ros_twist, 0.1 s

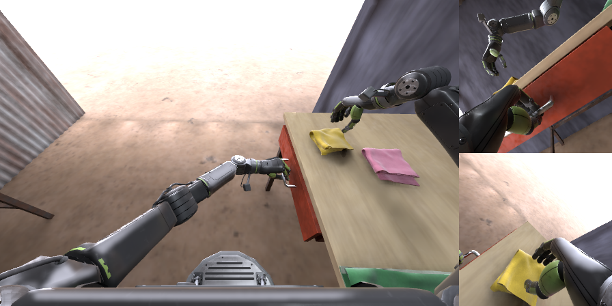R 553 -411 921, 0 1 -100, 99 15 0, 44, tips 15 17 124, 21 77 125, 4 76 126, -13 77 121, -28 79 110. L 463 -249 702, -2 -71 -70, 2 70 -71, 0, tips 15 -42 123, 23 -49 125, 4 -46 124, -12 -47 122, -28 -55 109. Base. Head 0 49. Camera 101 -4 1277, 66 0 -75, 0 -100 0

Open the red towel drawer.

right_twist: {linear: {x: 0.000, y: 0.000, z: 0.000}, angular: {x: 0.00, y: 0.00, z: 0.00}}
right_gripper: {position: 0.044}
right_thumb: {thumb_x: 0.000, thumb_y: 0.000, thumb_z: 0.000}
right_index: {index_x: 0.000, index_y: 0.000, index_z: 0.000}
right_middle: {middle_x: 0.000, middle_y: 0.000, middle_z: 0.000}
right_ring: {ring_x: 0.000, ring_y: 0.000, ring_z: 0.000}
right_little: {little_x: 0.000, little_y: 0.000, little_z: 0.000}
left_twist: {linear: {x: -0.003, y: 0.052, z: -0.001}, angular: {x: 0.00, y: 0.00, z: 0.00}}
left_gripper: {position: 0.000}
left_thumb: {thumb_x: 0.000, thumb_y: 0.000, thumb_z: 0.000}
left_index: {index_x: 0.000, index_y: 0.000, index_z: 0.000}
left_middle: {middle_x: 0.000, middle_y: 0.000, middle_z: 0.000}
left_ring: {ring_x: 0.000, ring_y: 0.000, ring_z: 0.000}
left_little: {little_x: 0.000, little_y: 0.000, little_z: 0.000}
cmd_vel: {linear: {x: 0.000, y: 0.000}, angular: {z: 0.00}}
head: {pan: 0.00, tilt: 0.00}
